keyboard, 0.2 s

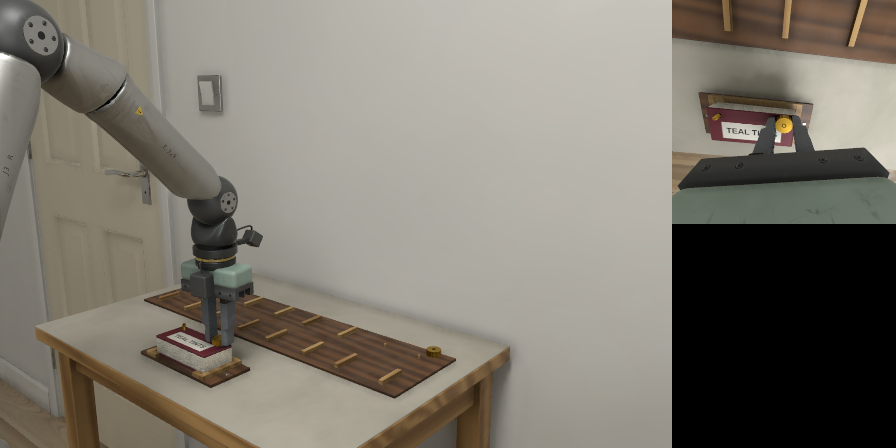R -193 411 991, 0 100 0, 86 0 -51, 23. Base. Camera 466, 0 22 97, 100 1 0

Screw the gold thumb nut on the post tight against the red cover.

> e9 x23
